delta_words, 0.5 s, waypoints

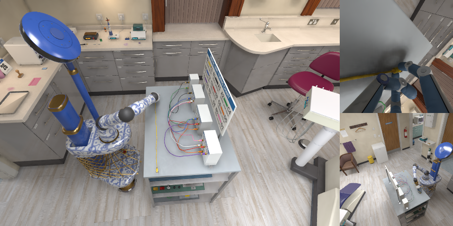R -120 1058 1108, -3 70 71, -4 -71 70, 21, tips 0 28 103, 13 5 146, -13 5 146. Base. Camera 1968, 1 75 66, 100 -2 0

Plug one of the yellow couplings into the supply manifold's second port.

R down 2 away 1 tipaway 0 open 6t500500499i504503500m497503500 B500500500
